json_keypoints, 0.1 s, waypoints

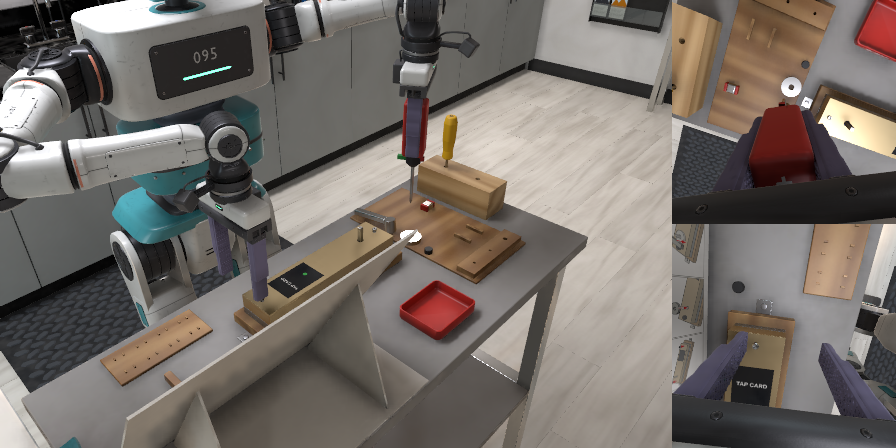R 414 -130 93, 0 -1 -100, -100 -7 1, 85. L 430 264 214, 0 0 -100, 55 -83 0, 42. Base. Camera 1088 -489 696, -64 53 -55, 65 76 -2
{"right": {"points": [414.7, -129.3, 212.9, 466.6, -126.7, 92.6, 361.6, -133.8, 93.2]}, "left": {"points": [430.2, 264.0, 334.4, 446.9, 238.0, 214.5, 412.9, 289.6, 214.4]}, "base": [0.0, 0.0, 0.000]}

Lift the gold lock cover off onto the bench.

{"right": {"points": [418.6, -99.7, 214.5, 471.0, -96.3, 94.5, 366.1, -103.5, 94.5]}, "left": {"points": [430.3, 281.9, 335.2, 446.7, 261.7, 215.2, 414.2, 302.1, 215.1]}, "base": [-0.8, 0.0, 0.000]}
